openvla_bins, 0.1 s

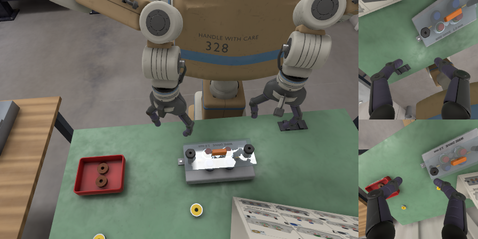R -22 22 640, 5 57 82, 91 31 -27, 69, tips 0 -43 146, 0 42 147. L 255 0 638, 4 57 82, -91 -32 26, 69, tips 0 44 146, 0 -42 147. Base. Camera 731, -5 -56 -82

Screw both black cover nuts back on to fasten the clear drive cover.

124 128 132 128 126 123 140 128 128 128 128 128 128 132 127 131 128 125 125 141 128 128 128 128 128 128 128 128 128
